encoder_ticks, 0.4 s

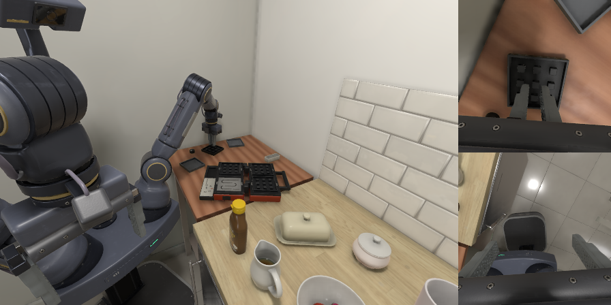R joints -20 17 11 71 -21 102 28, 422 -140 300, 0 0 -100, 0 -100 0, 110. L joints 56 19 -60 90 27 63 -31, -17 640 47, 0 0 -100, 100 -2 -1, 16. Torso joints 502. Base. Camera 677 -189 568, -50 72 -48, 82 57 0
1824,2237,2169,2859,1813,3210,2361,110,2680,2266,1364,3068,2351,2764,1694,16,502,0,0,2048

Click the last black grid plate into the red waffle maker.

1824,2237,2169,2859,1813,3210,2361,110,2702,2287,1385,3081,2377,2744,1670,16,502,0,0,2048
